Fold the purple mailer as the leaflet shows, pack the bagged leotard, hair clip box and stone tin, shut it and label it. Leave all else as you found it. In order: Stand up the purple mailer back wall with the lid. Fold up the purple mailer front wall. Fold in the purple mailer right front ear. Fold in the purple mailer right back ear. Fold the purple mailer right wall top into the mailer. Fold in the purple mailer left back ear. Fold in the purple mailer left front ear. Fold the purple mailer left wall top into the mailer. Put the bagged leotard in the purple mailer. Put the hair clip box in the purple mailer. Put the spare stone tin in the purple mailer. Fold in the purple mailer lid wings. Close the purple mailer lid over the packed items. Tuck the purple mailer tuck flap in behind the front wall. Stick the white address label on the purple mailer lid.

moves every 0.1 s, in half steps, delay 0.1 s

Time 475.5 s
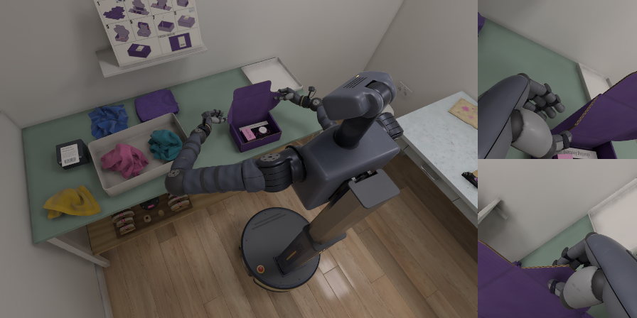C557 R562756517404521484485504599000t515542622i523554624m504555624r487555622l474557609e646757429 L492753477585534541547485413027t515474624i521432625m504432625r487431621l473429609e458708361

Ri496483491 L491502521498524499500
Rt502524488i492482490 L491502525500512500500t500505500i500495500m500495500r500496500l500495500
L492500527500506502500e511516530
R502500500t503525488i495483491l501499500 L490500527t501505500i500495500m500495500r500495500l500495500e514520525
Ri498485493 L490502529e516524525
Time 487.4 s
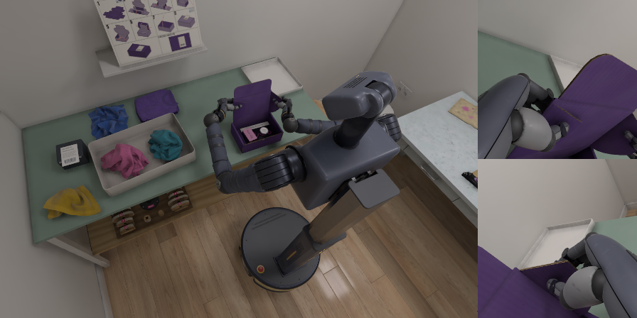C557 R561755511441530575579501562000t516542622i520554624m504556625r488555622l473558610e646745453 L513753497588534534539492408003t516461623i522443625m505443624r488443621l473444609e500750382

R490502492500538498500e418534456
R490502492500538498500i500487493l501495498e415526454 Lt501482493r500502499
R488502493500538498500e416514464
R486502493500538498500e415502479 Lt501480492i498514495
R480502492500538498500i498486494r501492496e414486494 Lt502477490i498515494m500507497
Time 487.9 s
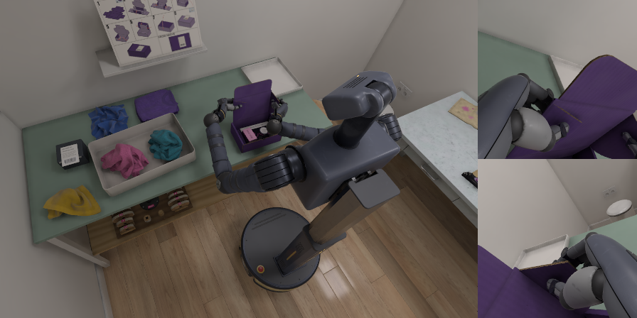C557 R559755509470530590595498532000t516542622i522554623m504556624r488555622l473558610e624750444 L513753497588534534539492408003t516461623i522443625m505443624r488443621l473444609e500750382

R476502493500536500500e413474504 Lt503475488i498516493m500508496
R480500494500526500500e439478504 Lt503475488
Li500516493
Rr501493497l500499500 Lr500503499
R500500500 L502500500
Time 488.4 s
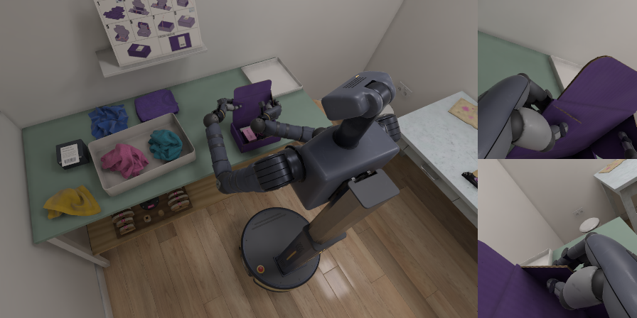C557 R556755507491530595599496511000t516542622i521554624m504556624r488555622l473556609e612746445 L513753497588534534539492408003t515461623i520443625m504443624r488443621l473444609e500750381

hold
hold
Rt502517493i499491496r501495498
Rt500504499i500498499m500499500r500499500l500499500
Rt500499500i500501500m500501500r500501500l500501500
Rt500498500i500502500m500503500r500502500l500502500
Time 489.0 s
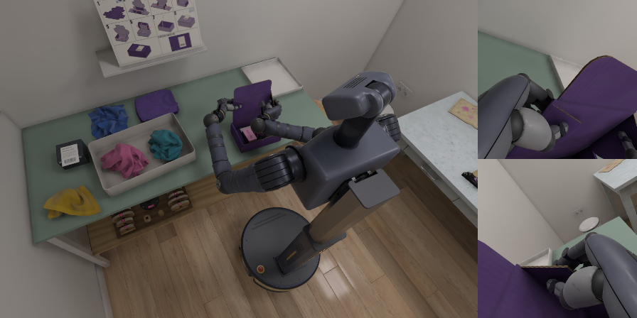C557 R556755507490530595599497511001t516541623i521556624m504557625r488557622l473557610e611746445 L513753496588534534539492408003t515461623i521443625m504443624r487443621l473444609e500750381

Rt500497500i500503500m500504500r500503500l500502500
Rt500496500i500503500m500504500r500504500l500502500
Ri500503500m500502500r500503499l500503500
Ri500501500l500503499
R504500499500496502500t500496500i500503500m500502500r500505500l501504499
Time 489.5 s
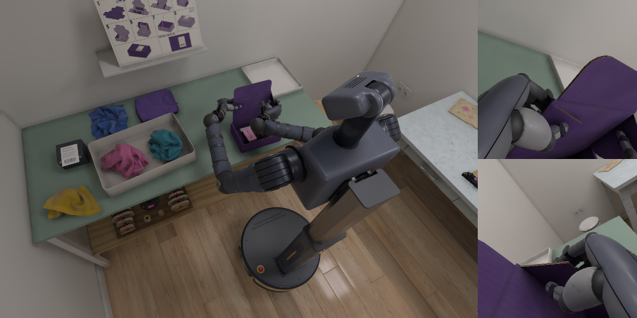C557 R556755507490530595599497511009t516537623i521560624m504561625r488561622l473563610e611746445 L513753496588534534539492408003t515461623i521443625m504443624r487443621l473444609e500750381

R510500498499484502500t500495501i500504501r500504500l500504499e539518493
R518500496499472502500t499493501i500505501m500504500r500504500l500506499e565526487 Ll502501499
R521498495499466502500l499506499
R519498495499466504500t500495501i500502500m500503500r500502500l499505500
R519500495499466504500i500501500 Ll500499500
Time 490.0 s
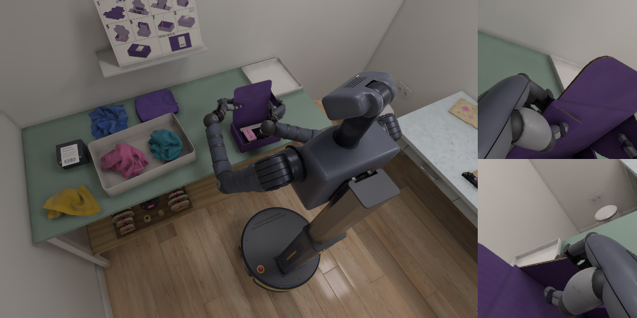C557 R559755506467531589594500535022t515529624i521566625m504566625r488567622l473572608e628751443 L513753497588534534539492408003t515461623i521443625m504443624r487443621l474443609e500750381

R519500495499466502500t500497500i500502500m500502500l499500501
R523498494499466502500i500501500l500498500
R525498494499466504500i500501500r500501499l500498500
R526498496501466504500e588480516
R526498498500466502500t500499500i500501500
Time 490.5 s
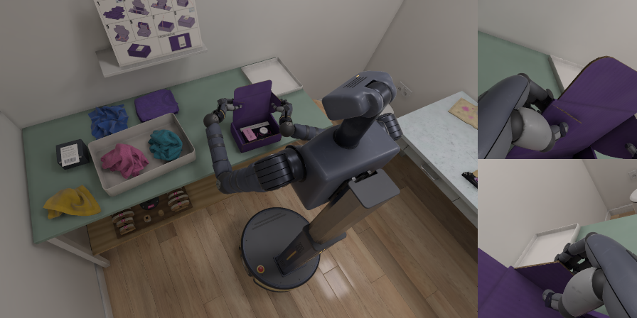C557 R564755504437530572576503565026t515526624i521567625m504568625r488569621l473571609e651749446 L513753497588534534539492408003t515461623i521443625m504443624r487443621l474442609e500750381

R526498498499466502500
R528498497497466505500 Lm500509495r501504498l499500500
R532498497499468504500
R534498498499468502500
R536498498499466502500
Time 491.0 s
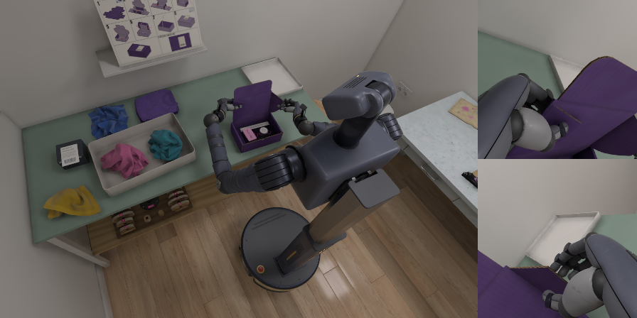C557 R571754503419529551554506584028t515525624i521568625m504568625r488569621l473571609e674739448 L513753497588534534539492408003t515461623i521444625m503443624r488443621l473442609e500750381

R536498498499466504500
R536498498499466504500
R530498497499470502500
R518500498500482500500
R504500499500494500500
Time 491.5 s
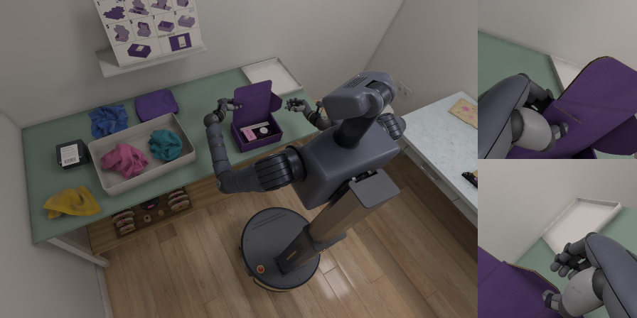C557 R579754501408527527530508595028t515525624i521568625m504568625r488569621l473571609e691724448 L513753497588534534539492408003t515461623i521444625m503443624r488443621l473442609e500750381

L500500500
hold
hold
R505486497508488500500
R509472494518476500500
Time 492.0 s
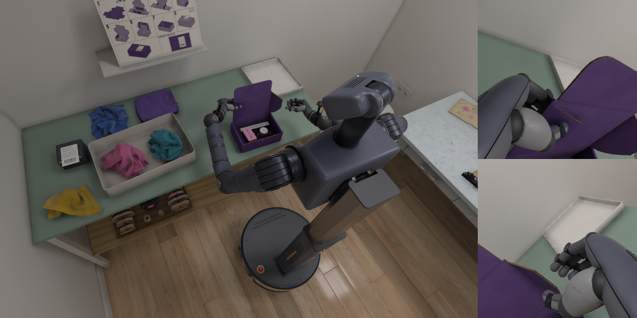C557 R579753501407527524527506596028t515525624i521568625m504568625r488569621l473571609e692723448 L513753497588534534539492408003t515461623i521444625m503443624r488443621l473442609e500750381

R511468493522470499500
R507468494520468499500
R505468495520468497500
R503470495521470493500m500501500
R501468496520470491500
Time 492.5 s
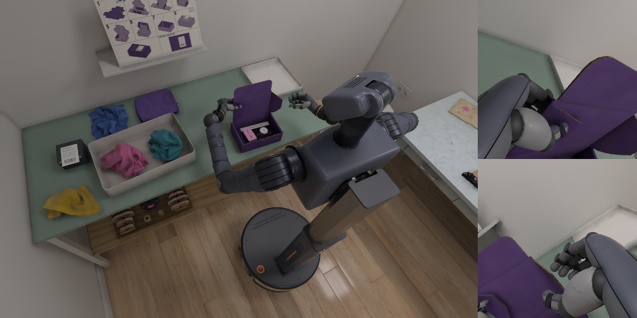C557 R580744498404527502498486599028t515525624i521568625m504568625r488569621l473571609e698715447 L513753497588534534539492408003t515461623i521444625m503443624r488443621l473442609e500750381

R497468497520470489500
R496468499520472487500
R494466499519474485500m500499500
R491466498519474483500
R489466498520474481500m500501500e489520498
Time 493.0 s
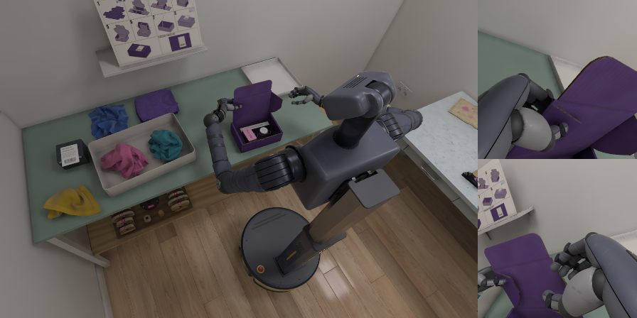C557 R579736497410541483470471591028t515525624i521568625m504568625r488569621l473571609e699713447 L513753497588534534539492408003t515461623i521444625m503443624r488443621l473442609e500750381

R484466500520478479500t500504500i500498500m499500500e488496519
R478462501519480477500t500499500i501500500m500501500e485470541
R470458503519484475500t500503500i500498500m500499500
R462456505518492471500t500499500i500499500m500501500r500499500l500499500
R451454510512504471500i500501500m500499500
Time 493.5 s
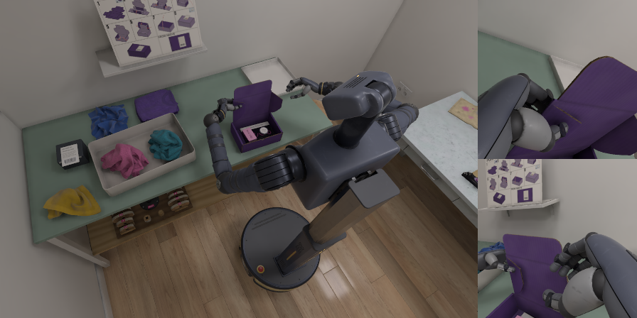C557 R573726498426564479448466578025t515527624i521566625m504568625r488569621l473571609e694709456 L513753497588534534539492408003t515461623i521444625m503443624r488443621l473442609e500750381

R441452518504516472500i500501500
R440458522493524479500
R441468520486528485500
R434478516485524487500
R421484513489516488500
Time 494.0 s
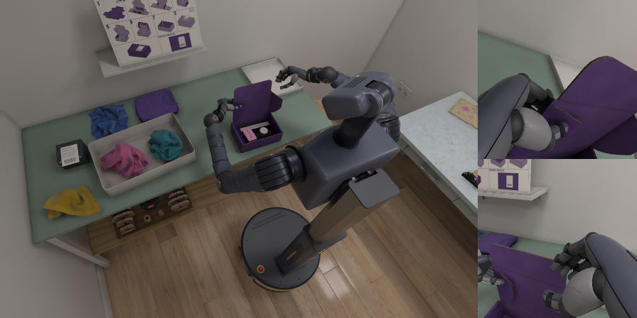C557 R557717503436575487459480589026t515526624i521567625m504568625r488568621l473570609e671716470 L513753497588534534539492408003t515461623i521444625m503443624r488443621l473442609e500750381

R405492508493510489500
R396494504497504488500
R392496503499502488500e382484530
R394498502499502488500t500499500m500501500r500499501l500499500e386478523
R402514494500502492500t500504499i500498499m500499500e399488507
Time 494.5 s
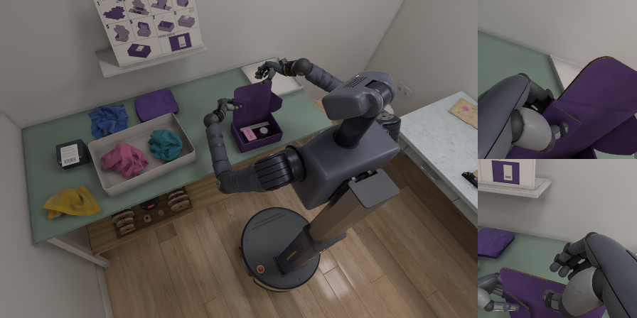C557 R529715504444582487462488592027t515526624i521567625m504568625r488568621l473570609e639714479 L513753497588534534539492408003t515461623i521444625m503443624r488443621l473442609e500750381

R417528487501502494500t500501500i500499500r500499500
R452522489t501506499i500497500
R485508495t501512497i500494499m500497499
Rt500499501i500501500m500499500
Rm500500501
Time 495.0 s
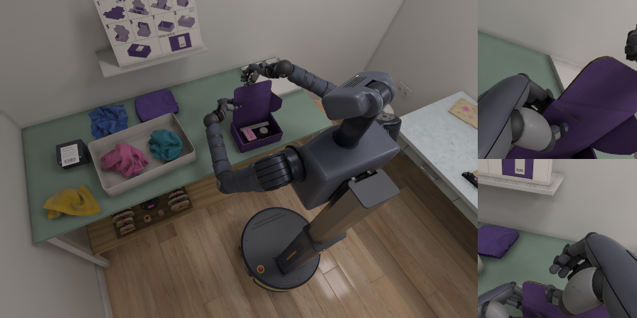C557 R518719503446583488462489592014t516535622i521563624m504565624r488567621l473569609e628714478 L513753497588534534539492408003t515461623i521444625m503443624r488443621l473442609e500750381

Rm500501501
R502500500
R501512498500498500500i500499500l500499500 Lt503476489m501510495r500503499
R502532491
R502546489502498500500t500501500m500499500r500499500l500499500
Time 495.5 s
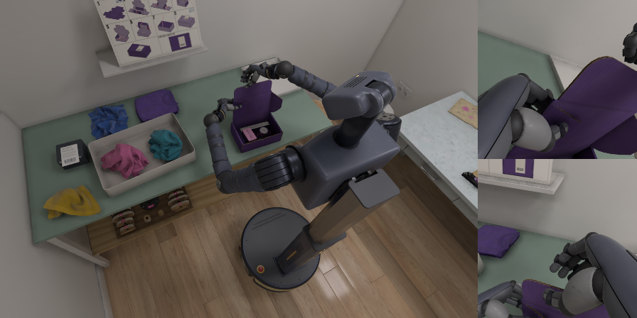C557 R518723502446583487461489592023t515528625i521566625m504566625r488567621l473568609e629716477 L513753497588534534539492408003t515461623i521444625m503443624r488443621l473442609e500750381

R503546493
R503546495t500503499r500498500l500499500
R501544498t500507498i500498499m500498499
R501532498t500502500i500501500m500499500l500499500
R501514498t500504500i500498500m500499500
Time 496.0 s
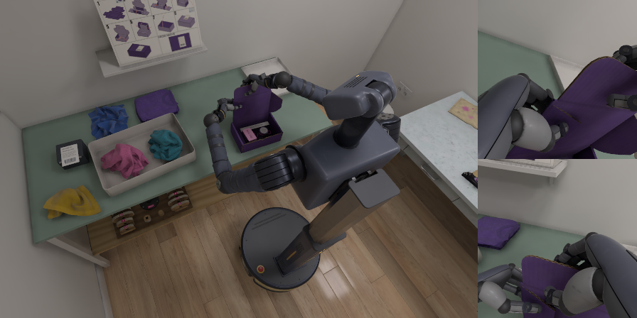C557 R518734501446583488461488591016t515533623i521565624m504564625r488565621l473567609e631722474 L513753497588534534539492408003t515461623i521444625m503443624r488443621l473442609e500750381

Rt501507498i500496499m500498499
Rt500497500i500499500m500500501
Rt500497501i500502501m500501500r500498500l500497500
R498502500t500502500i500501500m500499500
Rt501513496i500495498m500496498
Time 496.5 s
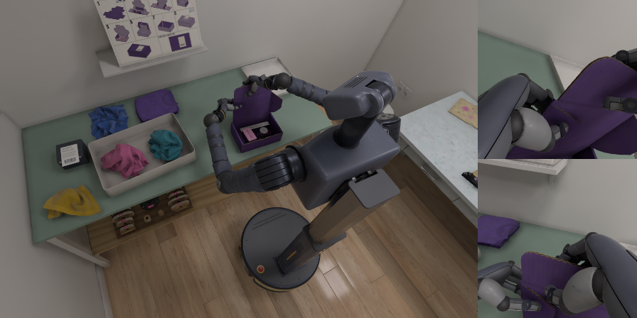C557 R518734500447584488460488591015t515534624i521564625m504564625r488563621l473565609e631722474 L513753496588534534539492408003t515461623i521444625m503443624r488443621l473442609e500750381

R500502500t502520493i499490497m500494498
Rt501511496i500494499m500497499r500497500l500498500
Rt501513494i500493498m500497499l500497500
Rt502516492i500490496m500497498l500499500
Rt502517492i499488496m500495499r500498500l500499500
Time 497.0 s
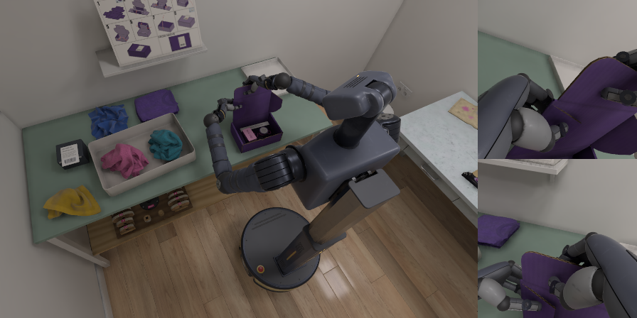C557 R518734500447584488460488591000t516546620i521559624m504558623r488559621l472562609e631722474 L513753497588534534539492408003t515461623i521444625m503443624r488443621l473442609e500750381

Rr500498500
R500502500499500502500r500498500
R500502500500500502500t502518491i500487495m500495498r500497500
R501502498512500507500
R504504493526500512500i499486495l500499500e524522488
R505504488532500515500
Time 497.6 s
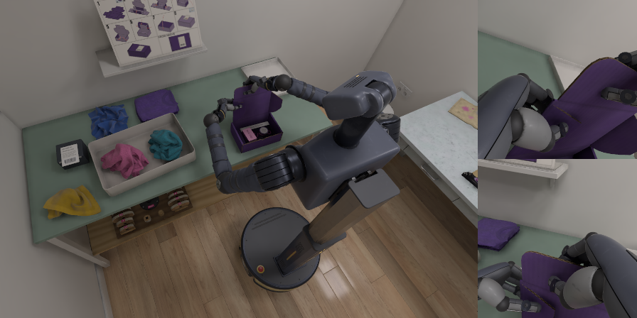C557 R519734500443582495460478589000t517546621i521558624m504557624r488556621l472561609e634724473 L513753497588534534539492408003t515461623i521444625m503443624r488443621l473442609e500750381

R505504488533502517500
R504506489533502517500
R504506491532502515500
R504506491533502517500t501520491m501496499r500499500l501499500
R504508491533502517500e516542463
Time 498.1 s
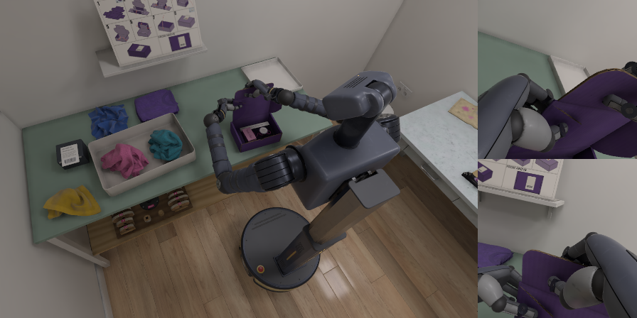C557 R520735498433572518465448578000t516545621i520558624m504555623r488556621l472561609e639734466 L513753497588534534539492408003t514461623i521444625m503443624r487442621l472441609e500750381

R504508491533502517500 Lm502510494r501505498
R502510491533502519500
R503510493533502519500
R504510491533502519500 L500500500
R502512491532502521500 Lm499509495
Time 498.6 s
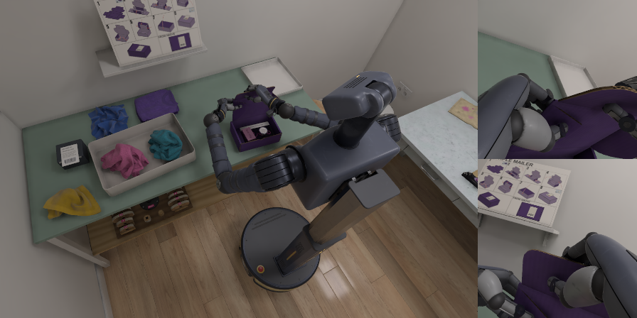C557 R521736495425555538472423557000t516545622i520558624m504555624r488555621l473561609e642744455 L513753497588534534539492408003t514461623i521444625m506443624r488442621l473441609e500750382

R503512493532502521500e488558414
R503512493532502521500e486546425
R505514495531502519500t501521489i500486494m500498499l499500500e490528449
R503514495529500520500e496508482 Lm501510494
R501514496530500522500e500490518
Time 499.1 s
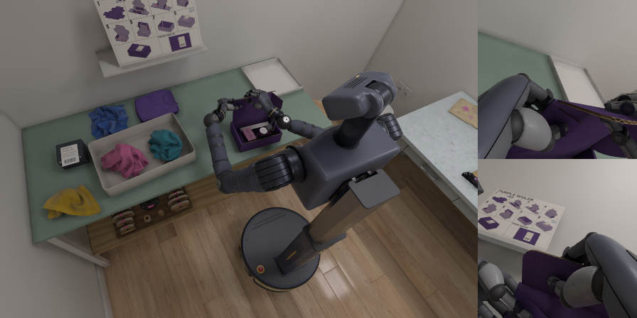C557 R521738494420532551483407532000t516545621i519558624m504556624r488555621l472561609e641753441 L513753497588534534539492408003t514461623i521444625m504443624r488442621l473441609e500750382

R503516495532500521500e499480537
R503516497534498521500e490478537
R503522497534498521500e479482532
R501530496531498519500
R501522496520498514500i501484494m500494498r500499500l500499500 Lt503478490i499514494m500509496
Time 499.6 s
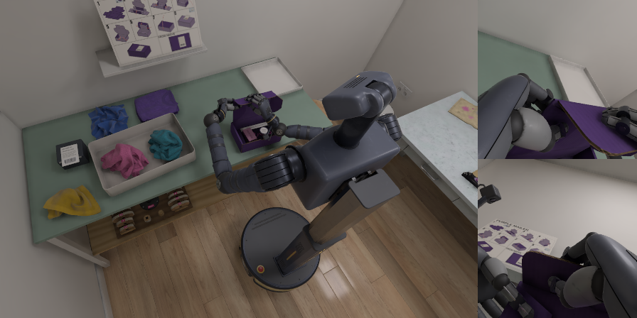C557 R522742492417503556498400502000t516546621i519558624m504557624r488556622l472561609e638748449 L513753496588534534539492408003t515461623i521444625m505443624r488443621l473442609e500750381

Rm500493497r500496498 Lt502484494i499511496m500507497r500503499
R500506500 Lt503482493i499511495
Lt503479491i499513495m500508496
Rt501516493i498487495m501494498r500497499 Lt504475488i500515493m500509495r501504498l500501500
Rt500506497i499495498m500498499r500499500 Li500514494
Rt500499500i500501500m500501500r500501500l500501500
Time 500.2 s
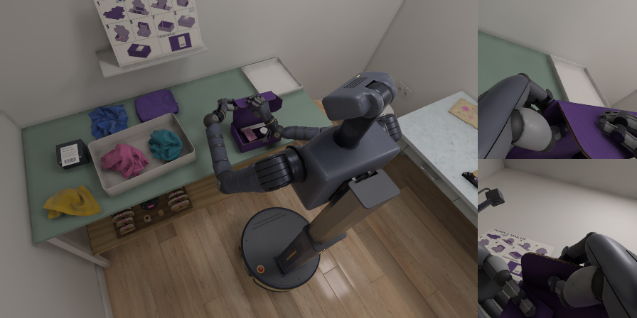C557 R522743492417499556500400499000t516545622i521559625m504557625r487556622l472560609e637748449 L513753496588534534539492408003t515461623i521444625m504444624r488443621l473443609e500750381

Rt500498500i501502500m500502500r500502500l500502500 Lt504475489i499515494
Rt500497500i501503500m500503500r500503500l500503500
Rt500497500i501503500m500503500r500503500l500503500
Rl500503500
Rl500503500
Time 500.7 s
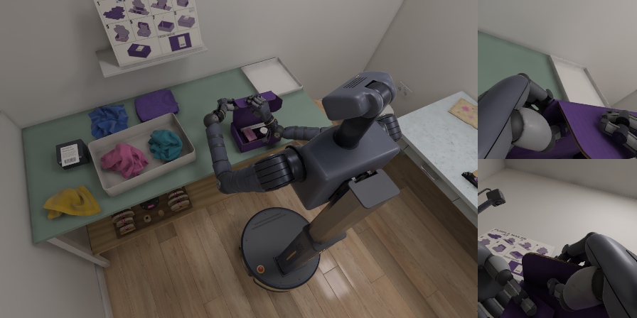C557 R522743492417500555500400499006t516541622i522563625m504562625r487560622l472564609e637748449 L513753497588534534539492408003t515461623i520444625m504443624r488443621l473443609e500750382

R500500502498500500500t500495501m500502500r500504500l500504500
R502494501486500495500t500492502i499500500m500502500r500505500
R502486500475500489500t500490502i499502500m500503500r500505500l500504500
R503482495469500489500t500491501m500503500
R505480495466500487500t499493501i499503500m500503500r500502500l501503500
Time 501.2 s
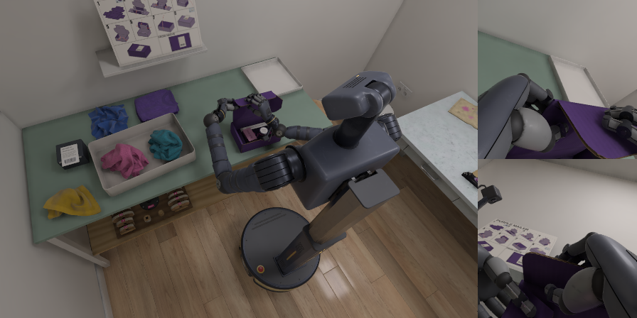C557 R522741491418517554492402518020t515530624i521565625m504566625r487566622l472570609e641750446 L513753497588534534539492408003t515462623i520444625m504444624r488443621l473443609e500750382

R503478493466500487500r500502500
R502476491468500487500
R504478493473500488500t500499500i500501500m500501500e489526443
R506476492475500491500t500499500e498508482
R504476493475500491500l499499500e508488525
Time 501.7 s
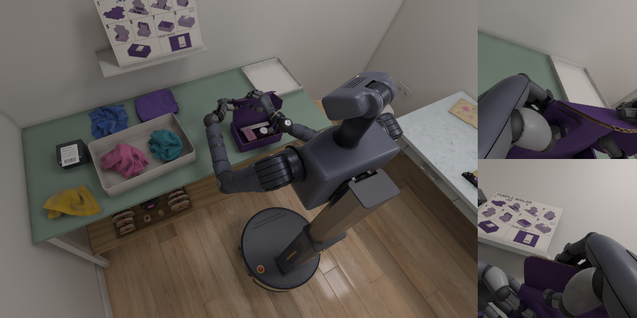C557 R523736489420538547482411542026t515527624i521568625m504567625r487568622l473572609e641756434 L513753496588534534539492408003t515462623i520444625m504444624r488443621l473443609e500750382

R503478493473500488500
R502478491468500487500
R504470489466500485500
R505460486465500484500t500499500m500501500r500501500
R507456486467498483500
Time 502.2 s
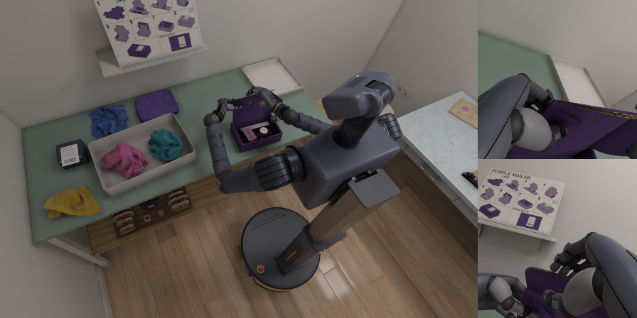C557 R525729486427559533473429565026t515526624i521568625m504568625r487568622l472571609e642747451 L513753497588534534539492408003t515462623i520444625m504444624r488443621l473443609e500750381

R511460485468498485500t500498500i500502500m500502500r500502500l500501500
R531472491469498489500m500501500e510466541
R555486497472496494500t500497500i500503500m500502500r501503500l500503500e546472528
R582502507475496498500m500502500e583478511
R599514512476494502500t500497500i500503500m500503500r500503500l500503500e611474499
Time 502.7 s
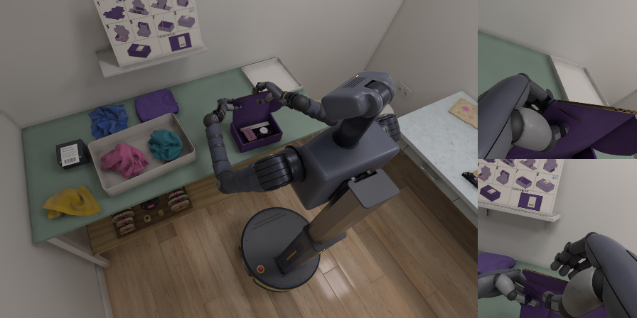C557 R536724484431572513465452581032t514523624i521571625m504570625r488571622l472573609e650739459 L513753497588534534539492408003t515461623i521444625m504444624r488443621l473443609e500750381

R604520513476494504500e625464489
R602520513476494504500t501496500i500503500m500504500r500503500l500503500
R599522518476494502500
R594528525474496502500t500496500i500504500m500504500r500504500l500504500
R583540540472496503500
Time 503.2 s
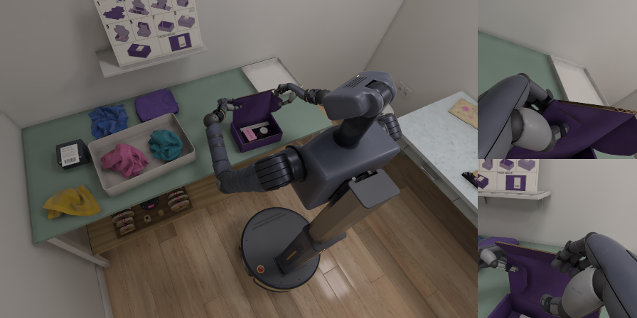C557 R563730488429571493462470588042t515519624i521575625m504576625r488576622l472578609e683726455 L513753497588534534539492408003t515461623i521444625m504444624r488443621l473443609e500750382

R576548552472496503500t500496500i500504500m500504500r500504500l500504500
R573552559469498501500
R571550559469498501500t500496500i500504500m500504500r500504500l500504500
R567548558472500503500t500497500
R560544556474500504500e509490496
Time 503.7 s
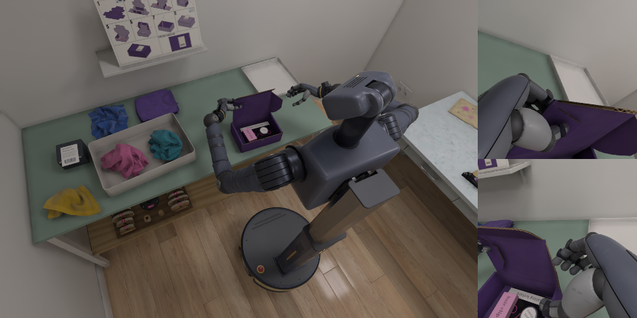C557 R583743503428564473461494592052t515513624i521581625m504581625r487581622l472583609e697708454 L513753497588534534539492408003t515461623i521444625m504444624r488443621l473443609e500750381

R519538561476500512500t500497500i500502500m500502500r500502500l500502500
R469534569476500522500i500502500
R440532576477500526500t500497500i500503500m500503500r500503500l500502500
R433532575478502528500l500502500
R436524542483502523500t500498500i500502500m500502500r500502500
